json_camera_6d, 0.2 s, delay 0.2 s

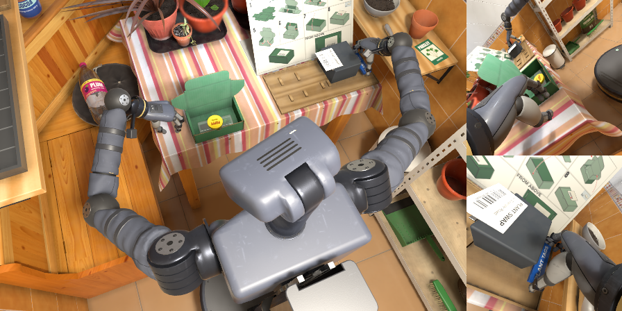R 491 -360 1364, 0 43 90, -34 -85 41, 95, tips 15 -10 123, 21 100 125, 4 101 125, -12 93 121, -28 93 108. L -210 -87 1183, 7 41 91, -97 24 -4, 28, tips 15 -26 124, 23 -68 126, 6 -68 125, -10 -41 66, -22 -39 59. Base. Camera 1880, 0 -43 -90
{"right": {"position": [0.491, -0.360, 1.364], "rotation": [-0.941, 0.306, -0.144, -0.338, -0.847, 0.410], "gripper": 0.095, "thumb": [0.015, -0.010, 0.123], "index": [0.021, 0.100, 0.125], "middle": [0.004, 0.101, 0.125], "ring": [-0.012, 0.093, 0.121], "little": [-0.028, 0.093, 0.108]}, "left": {"position": [-0.210, -0.087, 1.183], "rotation": [0.239, 0.877, -0.418, -0.969, 0.245, -0.039], "gripper": 0.028, "thumb": [0.015, -0.026, 0.124], "index": [0.023, -0.068, 0.126], "middle": [0.006, -0.068, 0.125], "ring": [-0.010, -0.041, 0.066], "little": [-0.022, -0.039, 0.059]}, "base": [0.000, 0.000, 0.000]}

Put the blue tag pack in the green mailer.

{"right": {"position": [0.479, -0.388, 1.285], "rotation": [-0.925, 0.343, -0.161, -0.379, -0.834, 0.402], "gripper": 0.081, "thumb": [0.015, 0.000, 0.126], "index": [0.021, 0.094, 0.126], "middle": [0.004, 0.097, 0.126], "ring": [-0.012, 0.092, 0.121], "little": [-0.028, 0.093, 0.108]}, "left": {"position": [-0.211, -0.087, 1.183], "rotation": [0.239, 0.877, -0.417, -0.969, 0.245, -0.039], "gripper": 0.028, "thumb": [0.016, -0.026, 0.124], "index": [0.023, -0.068, 0.126], "middle": [0.006, -0.068, 0.125], "ring": [-0.010, -0.041, 0.065], "little": [-0.021, -0.038, 0.059]}, "base": [0.000, 0.000, 0.000]}
